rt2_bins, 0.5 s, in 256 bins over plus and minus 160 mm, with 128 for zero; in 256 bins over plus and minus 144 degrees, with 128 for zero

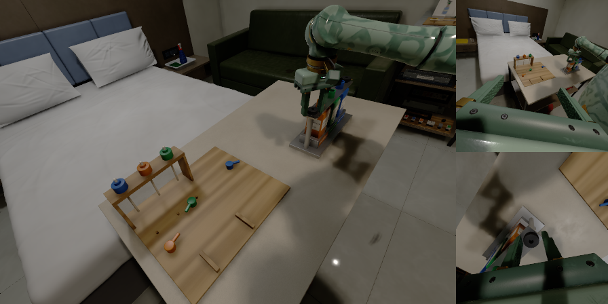R 79 -621 165, 0 0 -100, 100 10 0, 39. L 395 108 425, 14 -93 -35, -99 -13 -6, 110. Base. Camera 350 -117 509, -1 -74 -67, -99 12 -12

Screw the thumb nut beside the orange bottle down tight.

0 128 127 128 128 128 179 164 128 128 128 128 128 128 0 128 128 128
